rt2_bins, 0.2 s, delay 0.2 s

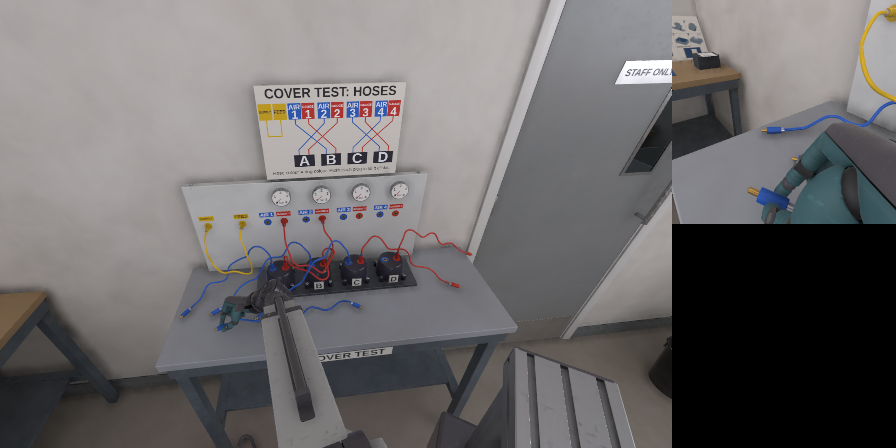R 552 -278 908, 28 53 -80, 91 -41 5, 0, tips 18 38 121, 16 60 122, 7 33 70, -8 29 67, -17 29 63. Base. Head -64 35. Camera -9 91 1696, 35 -74 -58, -90 -43 0

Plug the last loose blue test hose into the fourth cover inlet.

0 118 101 152 105 118 133 255 128 128 128 128 128 128 128 128 128 128 128 128 128 128 128 128 128 128 128 128
